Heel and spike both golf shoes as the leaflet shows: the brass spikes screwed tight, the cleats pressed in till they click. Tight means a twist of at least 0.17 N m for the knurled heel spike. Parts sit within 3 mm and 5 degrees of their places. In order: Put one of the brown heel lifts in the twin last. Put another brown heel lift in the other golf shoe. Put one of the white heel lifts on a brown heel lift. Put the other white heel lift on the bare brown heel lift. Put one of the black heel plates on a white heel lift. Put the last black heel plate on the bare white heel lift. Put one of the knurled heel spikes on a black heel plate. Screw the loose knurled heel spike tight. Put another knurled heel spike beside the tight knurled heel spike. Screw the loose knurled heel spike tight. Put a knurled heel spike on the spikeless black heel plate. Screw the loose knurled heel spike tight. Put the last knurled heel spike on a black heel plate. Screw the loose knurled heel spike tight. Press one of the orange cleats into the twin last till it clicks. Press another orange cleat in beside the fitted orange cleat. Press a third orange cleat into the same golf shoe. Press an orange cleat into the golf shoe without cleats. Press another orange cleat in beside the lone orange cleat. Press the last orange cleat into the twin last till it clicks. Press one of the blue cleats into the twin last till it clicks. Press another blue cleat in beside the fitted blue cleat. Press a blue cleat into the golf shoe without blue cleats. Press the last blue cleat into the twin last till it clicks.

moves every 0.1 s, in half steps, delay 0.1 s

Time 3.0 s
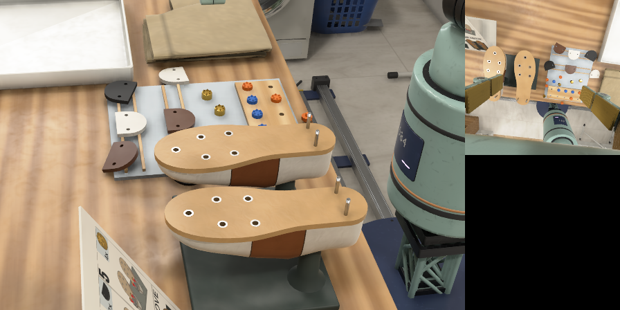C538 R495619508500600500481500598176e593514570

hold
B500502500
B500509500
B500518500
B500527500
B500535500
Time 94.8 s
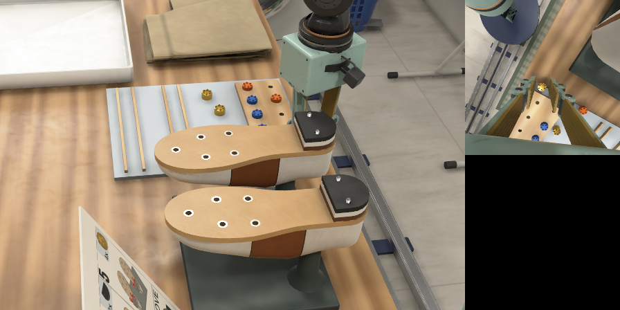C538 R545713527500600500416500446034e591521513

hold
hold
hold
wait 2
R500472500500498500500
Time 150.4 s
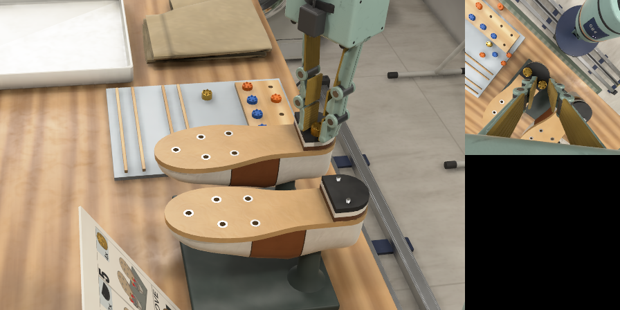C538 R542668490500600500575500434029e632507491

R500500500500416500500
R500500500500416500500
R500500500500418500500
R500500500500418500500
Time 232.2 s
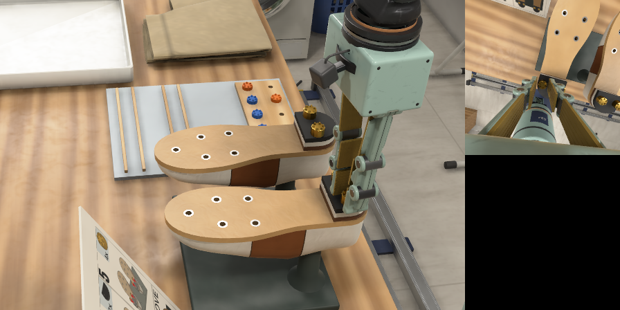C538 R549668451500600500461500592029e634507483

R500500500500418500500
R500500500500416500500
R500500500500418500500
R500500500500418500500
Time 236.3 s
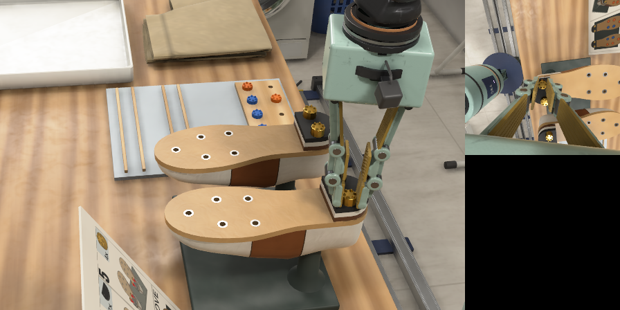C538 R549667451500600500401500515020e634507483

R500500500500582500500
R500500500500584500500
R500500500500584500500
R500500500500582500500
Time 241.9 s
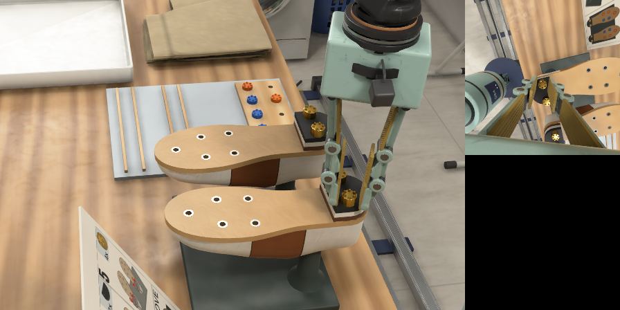C538 R549667451500600500401500511029e634507483

R500500500500418500500
R500500500500418500500
R500500500500432500500
R498500501500464500500
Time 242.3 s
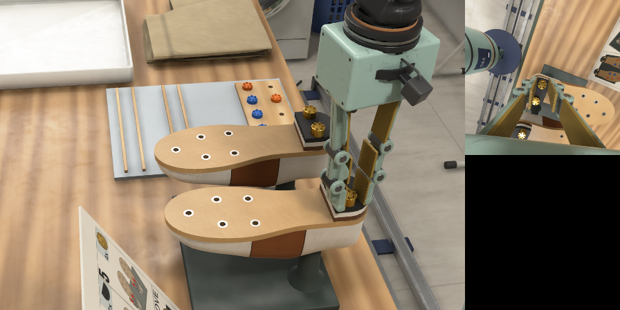C538 R549667451500600500412500453029e634507483

hold
hold
R500500500500500500481
hold
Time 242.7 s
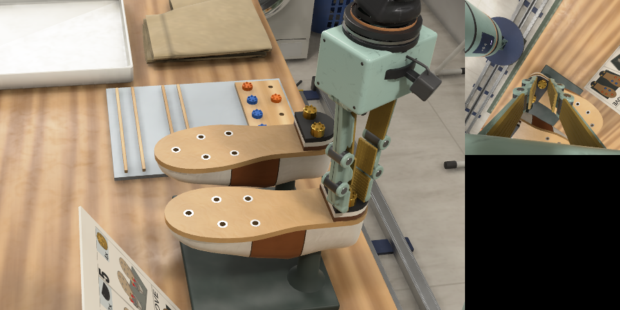C538 R549667451500600500421500439029e634507483

hold
hold
hold
hold
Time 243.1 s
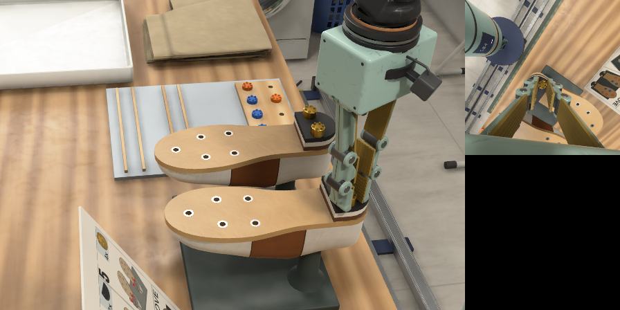C538 R549667451500600500421500439020e634507483

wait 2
R500500500500536500500
R500500500500570500500
R500500500500586500500
R500500500500586500500
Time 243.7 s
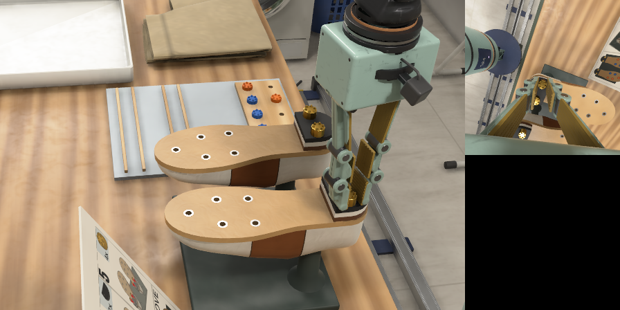C538 R549667451500600500406500467020e634507483

R500500500500586500500
R500500500500586500500
R500500500500586500500
R500500500500586500500
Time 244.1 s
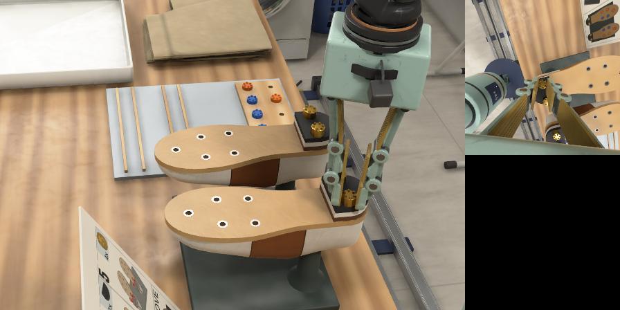C538 R549668451500600500404500529020e634507483

R500500500500586500500
R500500500500586500500
R500500500500586500500
R500500500500586500500
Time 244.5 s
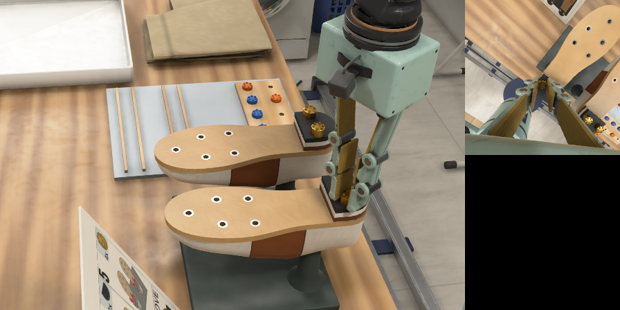C538 R549668451500600500439500579020e634507483

R500500500500586500500
R500500500500586500500
R500500500500578500500
R500500500500564500500
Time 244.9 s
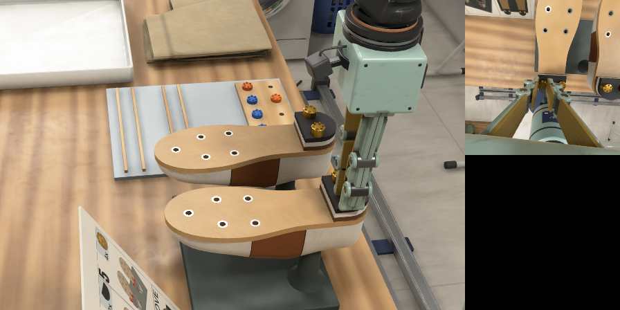C538 R549668451500600500497500600020e634507483

R500500500500556500500
R500500500500552500500
R500500500500552500500
R500500500500554500500
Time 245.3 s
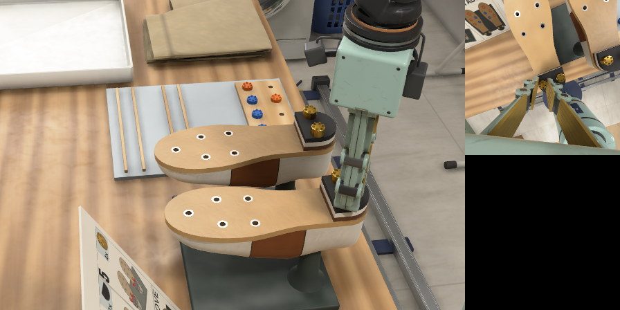C538 R549668451500600500535500594021e634507483

R500500500500554500500
R500500500500554500500
R500500500500552500500
R500500500498552501500
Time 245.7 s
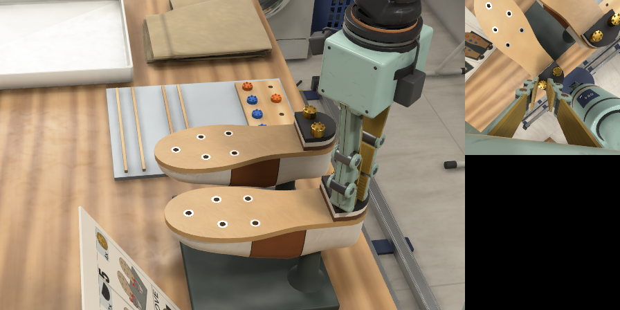C538 R549668451500600500568500573021e634507483

R500500500498552501500
R500500500500552500500
R500500500502554499500
R500500500500554500500
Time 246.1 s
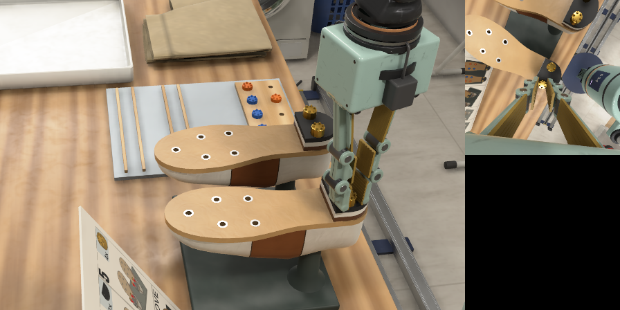C538 R549668451500600500590500544021e634507483

R500500500498554501500
R500500500498554501500
R500500500500554500500
R500500500500552500500
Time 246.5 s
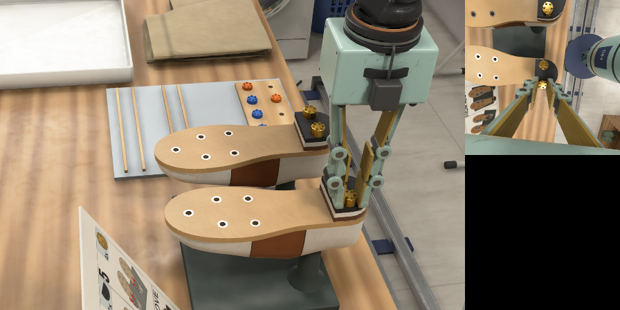C538 R549668451500600500600500507021e634507483

R500500500500540500500
hold
hold
R500498500500502500500
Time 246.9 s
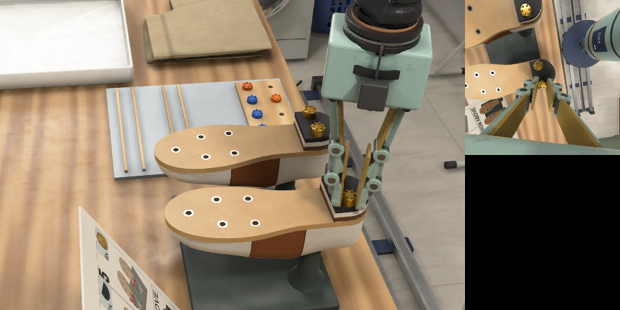C538 R549668451500600500599500484020e634507483

R500498500500516500500
R500498500500532500500
R500498500500540500500
R500498500500540500500
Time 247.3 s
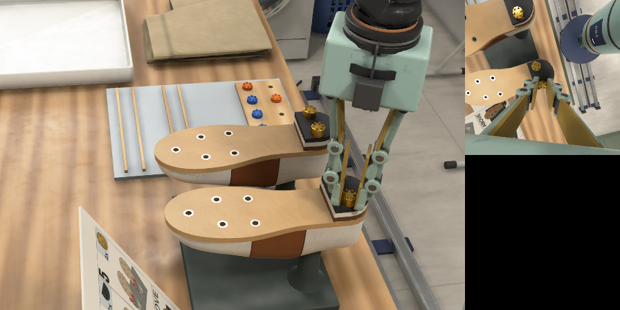C538 R549668451500600500595500470020e634507483

R500498500500528500500
hold
hold
hold
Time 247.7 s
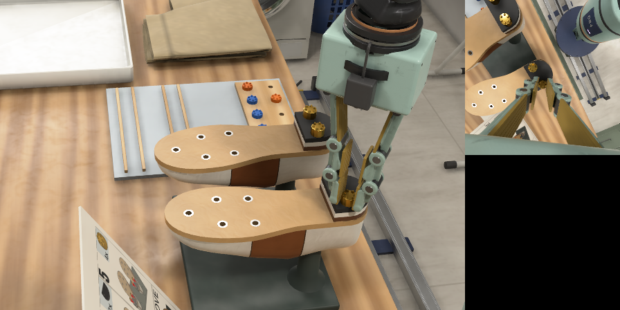C538 R549668451500600500590500456020e634507483

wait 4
R500496500500518500500
R500496500500534500500
R500496500500542500500
R500496500500540500500
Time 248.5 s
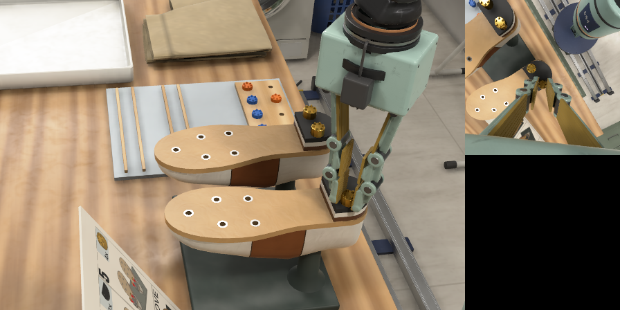C538 R549668451500600500584500446020e634507483

R500496500500526500500
R500496500500512500500
hold
hold
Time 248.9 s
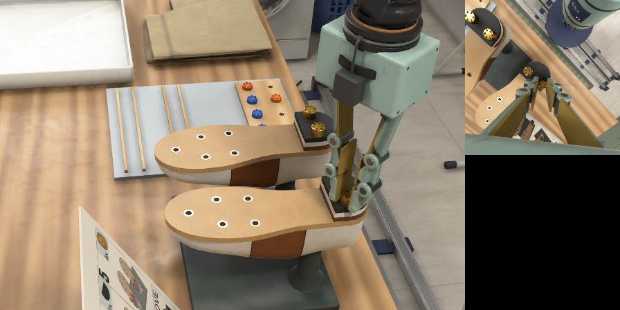C538 R549668451500600500573500432020e634507483

hold
hold
hold
R500494500
hold
hold
R500500500500500500500
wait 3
R500500500500500500510
R500500500500500500509
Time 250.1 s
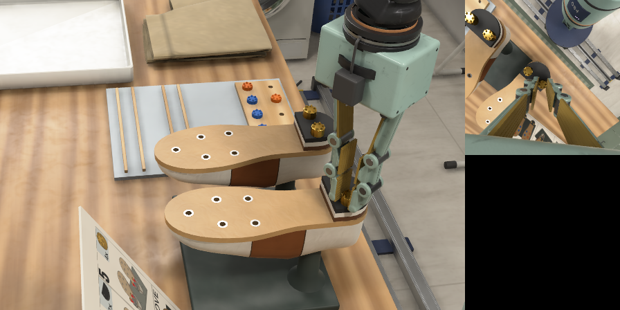C538 R549668451500600500573500431020e634507483

hold
hold
R500500500500488500500
R500498500500458500500
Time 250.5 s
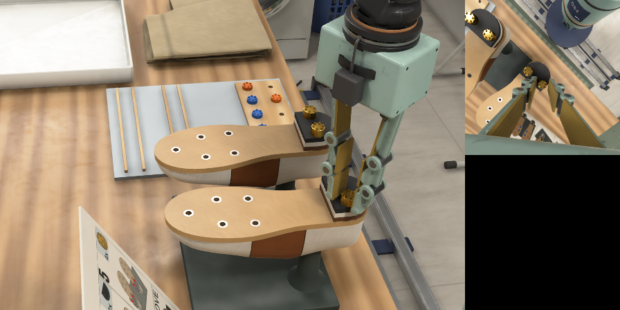C538 R549668451500600500573500432030e634507483

R500496500500430500500
R500496500500418500500
R500498500500416500500
R500500500500416500500
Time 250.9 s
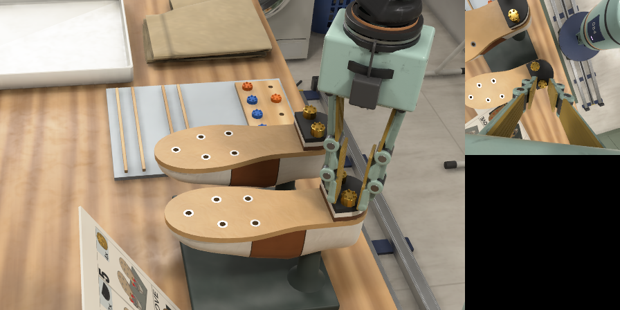C538 R549667451500600500597500474029e634507483

R500500500500416500500
R500500500500418500500
R500500500500418500500
R500500500500418500500
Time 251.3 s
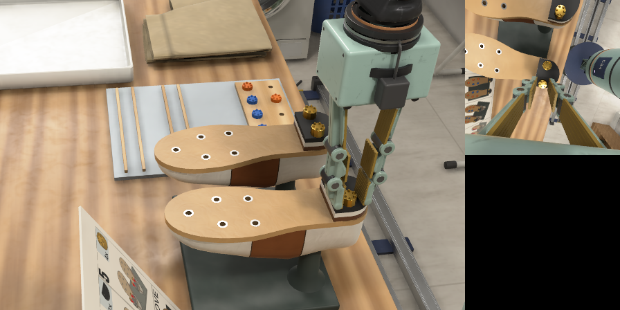C538 R549667451500600500594500534029e634507483

R500500500500420500500
R500500500500446500500
hold
hold
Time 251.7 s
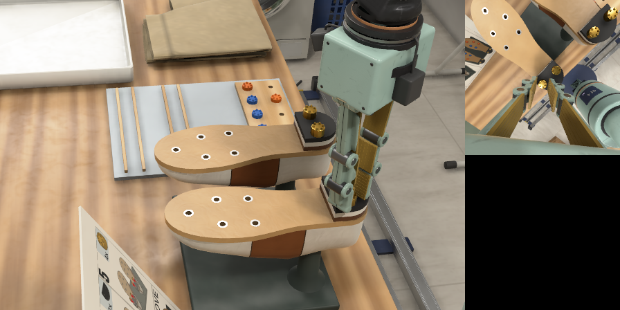C538 R549667451500600500569500573029e634507483

R500500500500502500481
hold
hold
hold
hold
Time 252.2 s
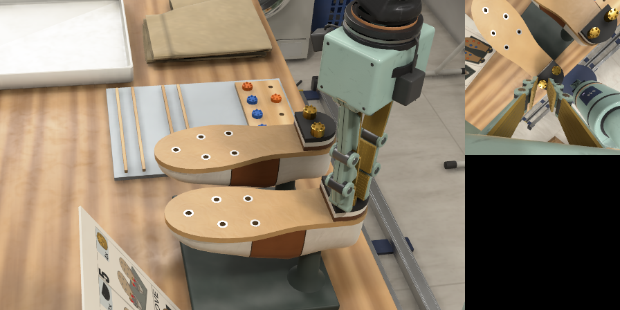C538 R549667451500600500569500572021e634507483

R500500500502500499500
hold
hold
R499500498500516500500
